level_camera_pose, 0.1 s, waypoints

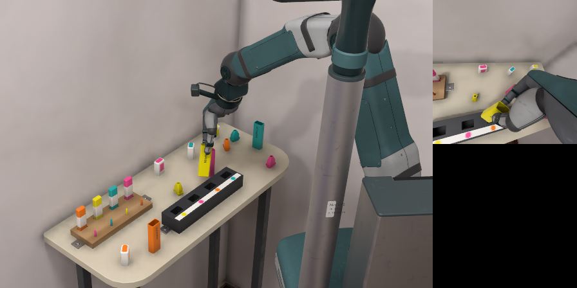R 9 938 1374, -15 91 -38, -15 36 92, 5, tips 16 32 124, 15 61 125, 6 44 69. Base. Camera 1083, 2 56 83, 100 -3 0
R502734594485591462485536592005t500500500i500500500m500500500 B500500500

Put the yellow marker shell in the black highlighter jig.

R490738574504597478438520576000t500503499i501496500m500500501
